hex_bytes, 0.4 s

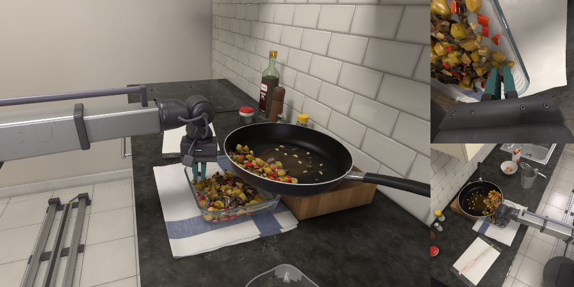R -38 418 612, 0 100 -3, -100 0 1, 10. Camera 458, 1 47 88, 100 -1 0

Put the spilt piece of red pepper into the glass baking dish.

800800800800800800D87
